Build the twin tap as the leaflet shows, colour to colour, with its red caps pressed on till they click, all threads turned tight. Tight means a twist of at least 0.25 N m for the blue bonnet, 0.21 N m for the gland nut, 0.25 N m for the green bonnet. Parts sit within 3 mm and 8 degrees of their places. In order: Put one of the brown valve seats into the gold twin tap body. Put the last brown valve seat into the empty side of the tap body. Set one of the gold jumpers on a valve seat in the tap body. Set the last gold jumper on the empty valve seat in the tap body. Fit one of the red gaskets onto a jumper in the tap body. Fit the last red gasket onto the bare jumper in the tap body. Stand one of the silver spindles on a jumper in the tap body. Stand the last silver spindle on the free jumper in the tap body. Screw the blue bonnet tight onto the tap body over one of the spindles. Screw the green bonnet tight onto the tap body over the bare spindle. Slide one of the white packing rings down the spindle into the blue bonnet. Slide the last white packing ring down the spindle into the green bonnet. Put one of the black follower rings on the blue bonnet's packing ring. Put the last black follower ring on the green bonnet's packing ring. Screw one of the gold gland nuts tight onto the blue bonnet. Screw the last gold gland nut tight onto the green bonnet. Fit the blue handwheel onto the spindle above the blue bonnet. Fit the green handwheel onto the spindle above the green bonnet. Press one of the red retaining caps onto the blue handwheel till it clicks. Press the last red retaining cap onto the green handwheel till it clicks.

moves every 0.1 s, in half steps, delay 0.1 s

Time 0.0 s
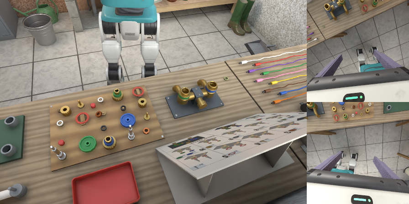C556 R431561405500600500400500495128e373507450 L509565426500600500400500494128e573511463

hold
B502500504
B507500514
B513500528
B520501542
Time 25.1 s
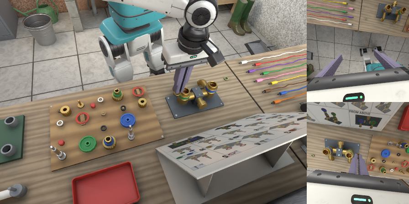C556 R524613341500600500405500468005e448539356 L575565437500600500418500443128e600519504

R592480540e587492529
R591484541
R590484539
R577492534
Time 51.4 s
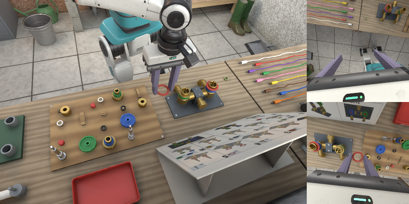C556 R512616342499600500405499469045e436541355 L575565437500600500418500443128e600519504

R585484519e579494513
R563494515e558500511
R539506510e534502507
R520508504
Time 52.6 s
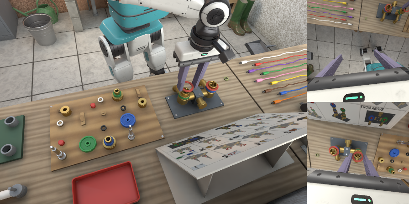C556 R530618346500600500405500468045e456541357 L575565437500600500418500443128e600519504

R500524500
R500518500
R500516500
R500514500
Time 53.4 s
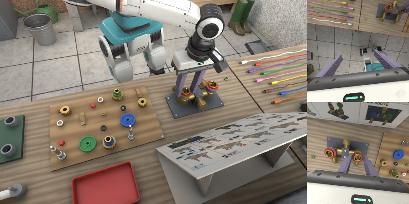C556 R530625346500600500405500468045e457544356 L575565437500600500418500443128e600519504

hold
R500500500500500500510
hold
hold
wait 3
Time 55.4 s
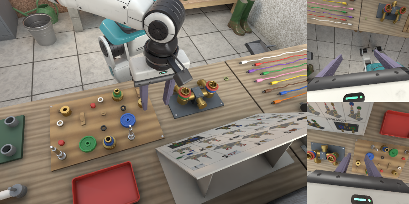C556 R500612322500600500405500468055e432541355 L574565437500600500418500443128e600519504

R437514448
R453516461
R471518475
R487514488
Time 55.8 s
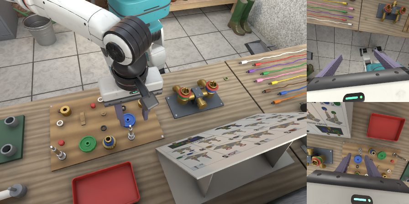C556 R486615311500600500405500468055e425544355 L574565437500600500418500443128e600519504

R495506496
hold
R500500500
hold
R502508501
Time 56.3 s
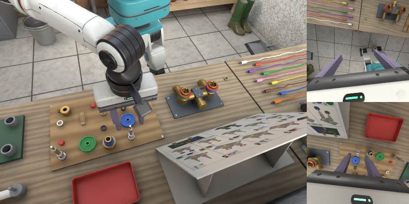C556 R484617309500600500405500468055e425545355 L575565437500600500418500443128e600519504

R502520501
R500534500
R500548500
R500552500
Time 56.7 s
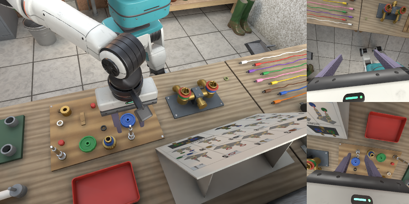C556 R485622309500600500405500468055e425547354 L575565437500600500418500443128e600519504

R500548500
R500538500
R500526500
R500514500
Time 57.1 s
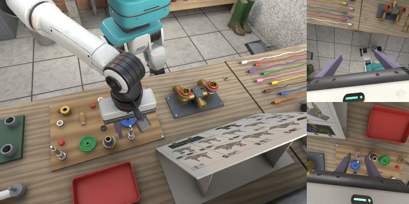C556 R485631310500600500405500468055e425551353 L575565437500600500418500443128e600519504

hold
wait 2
R500500500500500500460
R500500500500500500460
R500500500500500500460
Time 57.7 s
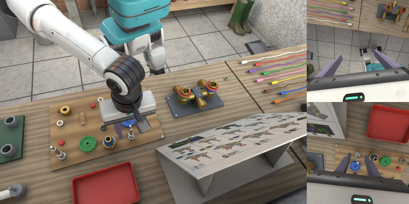C556 R485633309500600500405500468055e425552353 L575565437500600500418500443128e600519504

R500500500500500500460
R500500500500500500473
hold
hold
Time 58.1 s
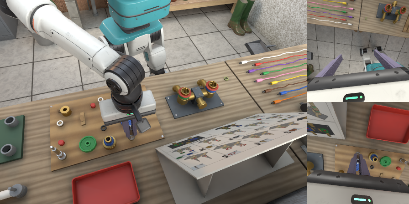C556 R485633309500600500405500468010e425552353 L575565437500600500418500443128e600519504

hold
R500490500
R500474500
R506460502e500476504
R511454509
R527452518
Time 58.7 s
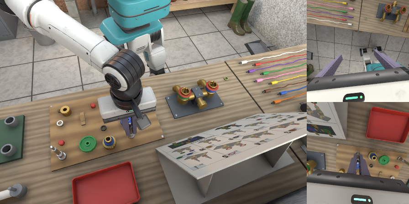C556 R485628310500600500405500468010e425549354 L574565437500600500418500443128e600519504

R550454531
R567458542
R577464549
R580468552
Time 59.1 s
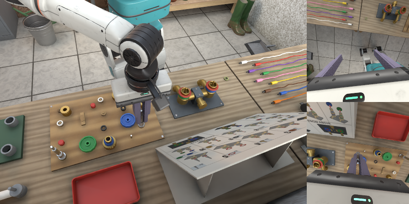C556 R495618316500600500405500468010e430545354 L575565437500600500418500443128e600519504

R582474553
R584476554e563480509
R584478554
R584476554
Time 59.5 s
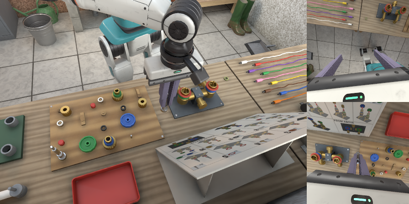C556 R512612327499600500405499468010e443541355 L575565437500600500418500443128e600519504

R585478556
R586478554
R584478554
R582478553
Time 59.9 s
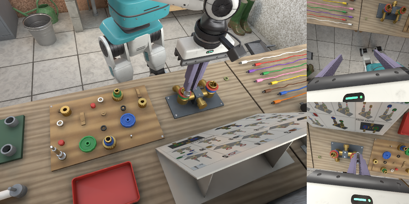C556 R531607339499600500405499469010e459539359 L575565437500600500418500443128e600519504

R582478553
R575484548e571494542
R565490542
R548496530
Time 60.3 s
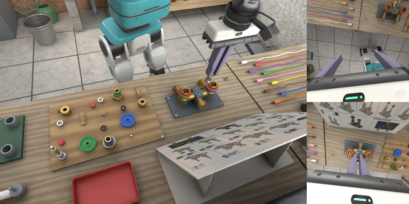C556 R548603350499600500405499468010e476538367 L575565437500600500418500443128e600519504

R527506518
R512510507
R504506502
hold
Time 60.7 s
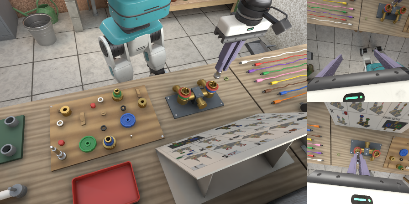C556 R556604355500600500405500468010e483539371 L575565437500600500418500443128e600519504

hold
R500510500
R500522500
R500526500
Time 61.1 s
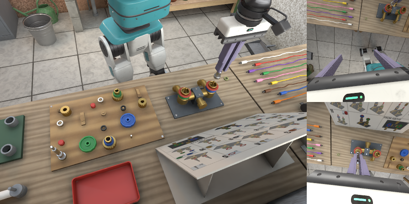C556 R556605355500600500405500468010e483539371 L575565437500600500418500443128e600519504

R500524500
R500522500
R500520500
R500518500
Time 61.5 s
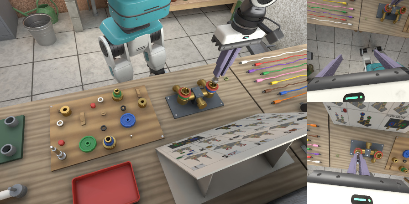C556 R556610355500600500405500468010e482542370 L575565437500600500418500443128e600519504

R501518498
R501516498
R500514500
R500514500
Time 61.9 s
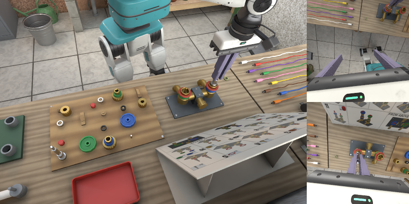C556 R556614355500600500405500468010e483544370 L575565437500600500418500443128e600519504

R500512500
R500506500
hold
hold
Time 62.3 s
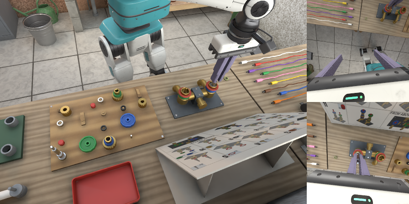C556 R556616355500600500405500468010e482545369 L575565437500600500418500443128e600519504

R500502500500500500517
hold
hold
hold
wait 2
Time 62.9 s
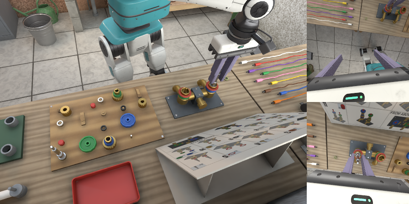C556 R556617355500600500405500468027e482545369 L575565437500600500418500443128e600519504

R499488502
R500470500
R500452500
R500438500
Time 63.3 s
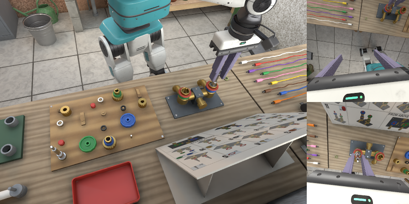C556 R556612355500600500405500468027e482544369 L575565437500600500418500443128e600519504

R493434497
R480444490
R461458480500502500500
R441470470500504500500
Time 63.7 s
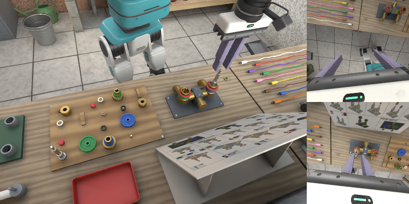C556 R553600354500600500405500468027e481538370 L575565437500600500418500443128e600519504

R425482461e426476465
R412492456500502500500
R405500453502504501500
R404504450502504501500
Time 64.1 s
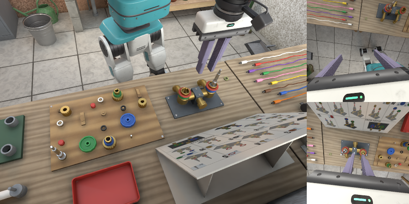C556 R536596345501600499404500471027e465533363 L575565437500600500418500443128e600519504

R406510451501504503500
R406512451499504502500
R406514451499504502500e420506489
R407516453e423508492
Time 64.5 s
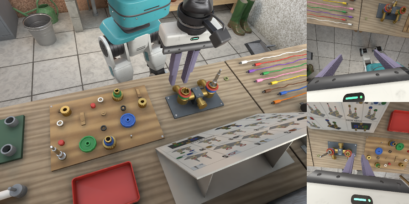C556 R515598334500600500403500474027e446534357 L575565437500600500418500443128e600519504

R407516453500504500500e427512494
R407516451e427516498
R407518451502504501500e435518501
R407518451501504503500e438518505
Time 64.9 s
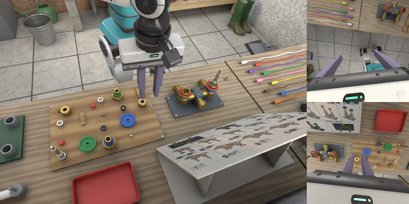C556 R495602324501600500403501476027e429537356 L575565437500600500418500443128e600519504

R406516451499504502500e441516506 L500500500
R405518453499504502500
R407518451500504500500
R407518451500504500500
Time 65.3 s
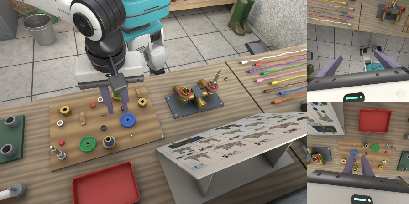C556 R474606313500600500402500479027e415541358 L574565437500600500418500443128e600519504

R406516451499504502500
R407518451499504502500
R407518451
R407518451500504500500e477510510
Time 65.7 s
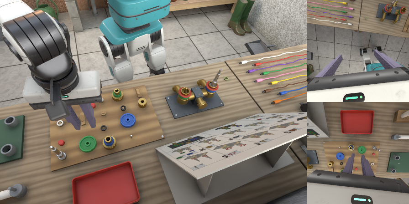C556 R454610303500600500402500482027e406546360 L575565437500600500418500443128e600519504

R414516456e484506507
R425516461497504501500
R445520471
R468522483
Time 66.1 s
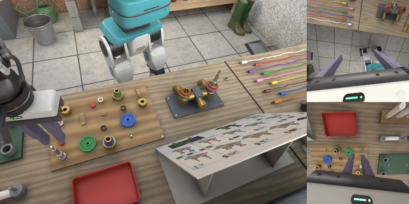C556 R436614294501600500401501484027e403548361 L575565437500600500418500443128e600519504

R486518492
R495508496
hold
hold
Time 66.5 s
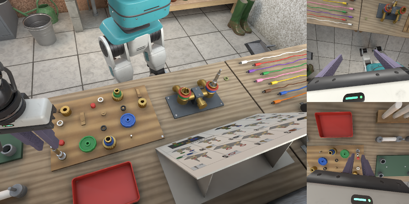C556 R433617292500600500401500484027e402550361 L575565437500600500418500443128e600519504

hold
R502514501
R502528501
R499542502
R499550502
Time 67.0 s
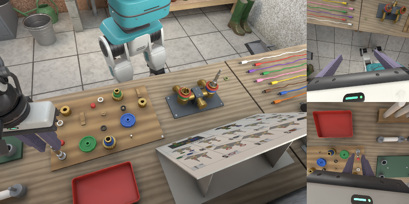C556 R434621292500600500401500484027e402551361 L575565437500600500418500443128e600519504

R500552500
R501544498
R500530500
R500518500
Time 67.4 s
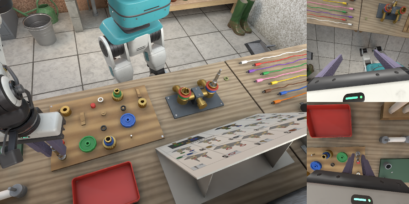C556 R433631292500600500401500484027e402554360 L575565437500600500418500443128e600519504

R500510500
hold
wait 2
R500498500500500500473
hold
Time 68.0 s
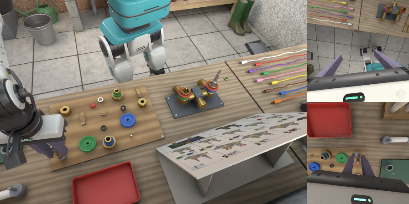C556 R433633292500600500401500484027e402555360 L575565437500600500418500443128e600519504

hold
hold
hold
hold
R500490500
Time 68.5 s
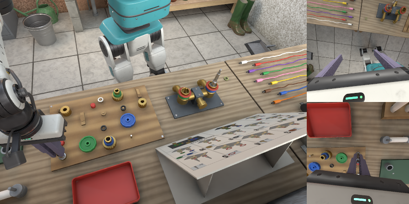C556 R433632292500600500401500484010e402555360 L575565437500600500418500443128e600519504

R500474500
R506460502
R512454507
R532454517502498501500
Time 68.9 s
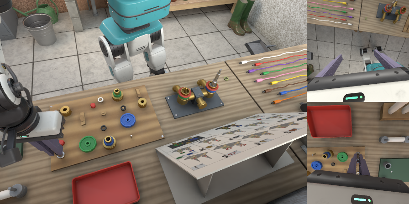C556 R434628293500600499401500485010e402554361 L574565437500600500418500443128e600519504

R554456531502496501500e506474502
R572462540500496500500
R583468547500496500500
R587474551503496499500
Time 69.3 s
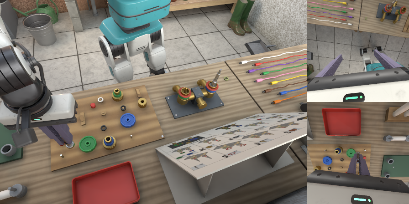C556 R444618298500600499402499482010e402549361 L575565437500600500418500443128e600519504

R589478551503496499500
R589482551501496498500
R590482550500494500500
R590482550e543478490
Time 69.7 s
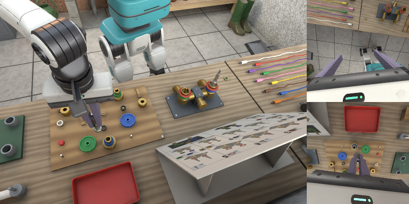C556 R464613309500600500402500480010e407546359 L575565437500600500418500443128e600519504

R591482552501496498500e547474491
R591482552501494498500
R589482551
R590484550500496500500
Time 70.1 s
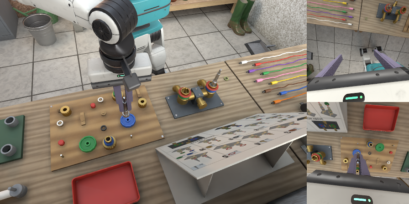C556 R483610320500600500403500476010e418541357 L575565437500600500418500443128e600519504

R590482550501496498500
R590482550501496498500
R590482550501496498500e572480503
R589482551500494500500e577478508
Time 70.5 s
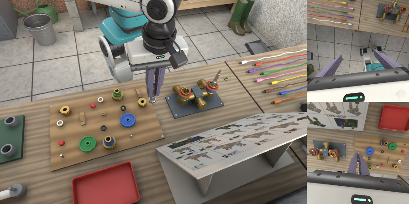C556 R503606331500600500404500473010e432538356 L575565437500600500418500443128e600519504

R588482549e575484511
R581486546500496500500e573490512
R570492539501496498500
R551500529
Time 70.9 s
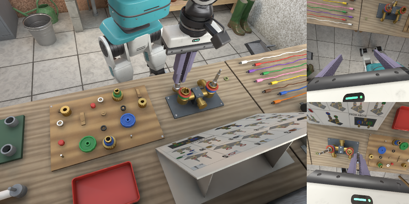C556 R522602342499600500405499470010e449535358 L575565437500600500418500443128e600519504

R532510517
R517510507
hold
R499500502500498500500
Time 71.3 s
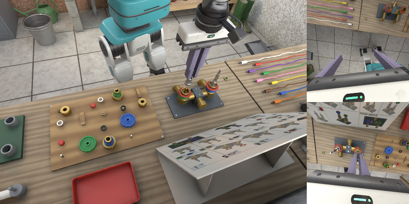C556 R530604346500600500405500469010e456535359 L575565437500600500418500443128e600519504

hold
hold
R498510499
R498522499
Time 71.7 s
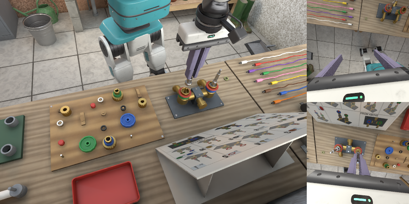C556 R530604346500600500405500468010e456535359 L575565437500600500418500443128e600519504

R500528500
R501524498
R501520498
R500520500
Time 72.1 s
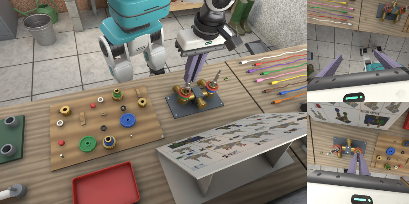C556 R530609346500600500405500468010e456538358 L575565437500600500418500443128e600519504

R500520500
R500518500
R500516500
R500516500
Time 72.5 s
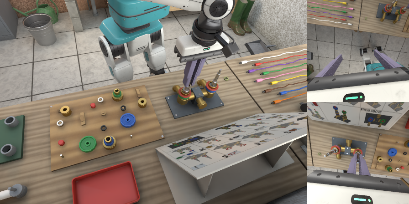C556 R530613346500600500405500468010e456540358 L575565437500600500418500443128e600519504

R500514500
R500512500
hold
R500502500
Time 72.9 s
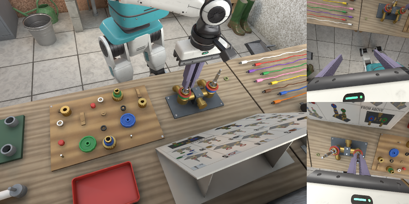C556 R530616346500600500405500468010e456541357 L575565437500600500418500443128e600519504

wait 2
R500502500500500500540
R500502500500500500540
R500502500500500500540
R500502500500500500540
R500502500500500500540
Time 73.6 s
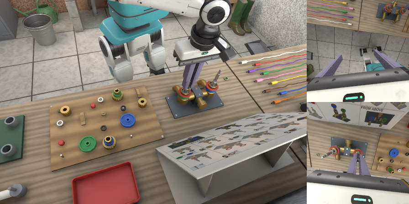C556 R530616346500600500405500468010e456541357 L574565437500600500418500443128e600519504

R500500500500500500527
hold
hold
R500500500
